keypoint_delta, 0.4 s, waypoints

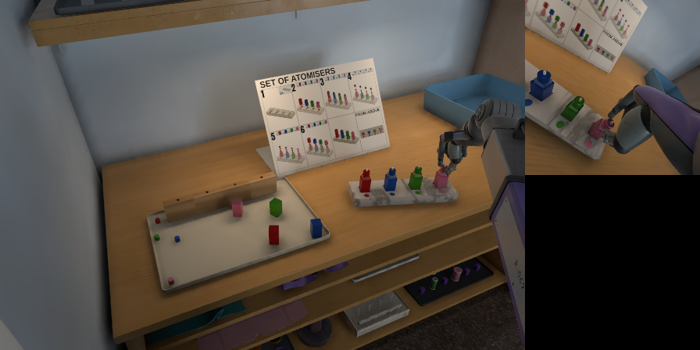R 463 573 826, -1 100 0, -3 0 100, 7, tips 13 30 122, 18 67 122, 5 38 90, -9 33 81, -18 33 72. Base. Camera 1466, -3 57 82, 100 5 0

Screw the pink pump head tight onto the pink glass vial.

R500500500500500507500500493t490510499i509490499m500500500r500500500l500500500 B500500500
